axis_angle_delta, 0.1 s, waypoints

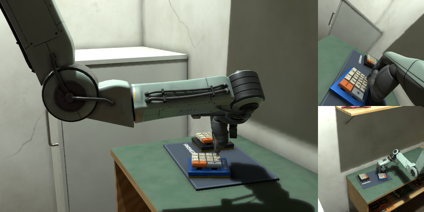R 592 32 64, 12 24 -96, 42 87 27, 0, tips 29 53 97, 23 58 149, 8 52 90, -13 49 80. Camera 62 -713 394, 42 88 -23, 90 -44 -2

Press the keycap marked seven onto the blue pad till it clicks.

position: 0.0 0.0 -1.4; rotation: -0.05 -0.03 -1.00 0.5; thumb: 0.0 0.0 0.0; index: 0.0 0.0 0.0; middle: 0.0 0.0 0.0; ring: 0.0 0.0 0.1
